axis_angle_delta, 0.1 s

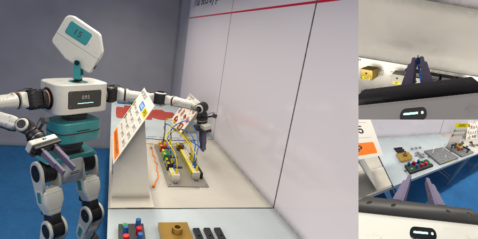R 576 -358 206, 85 23 -47, 26 -96 0, 44. L 561 570 101, 7 17 -98, 94 -35 0, 13. Base. Camera 1612 -978 752, -61 75 -25, 75 65 11

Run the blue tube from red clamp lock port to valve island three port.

right position: 0.0 0.0 0.0; rotation: -0.33 -0.88 -0.34 0.1
left position: -0.9 -2.1 0.6; rotation: -0.67 0.22 0.71 9.3; gripper: 0.0
base: 0.0 0.0 0.0
